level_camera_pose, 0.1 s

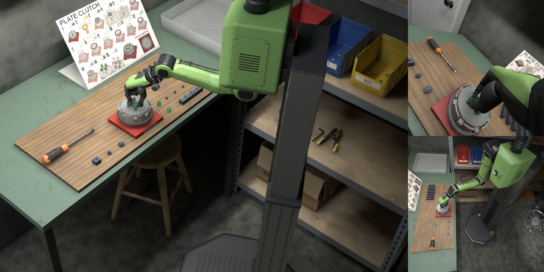R -203 1342 1584, -6 100 2, -94 -7 32, 4, tips 15 33 124, 16 59 125, 7 45 63, -10 44 55. Base. Camera 2317, 3 69 73, 100 -4 0
R449835646494600502406493532004t500500500i500500500m500500500r500500500 B500500500

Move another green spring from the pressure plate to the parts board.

R449833646494600502406493532000t501509497i501492497m500500501
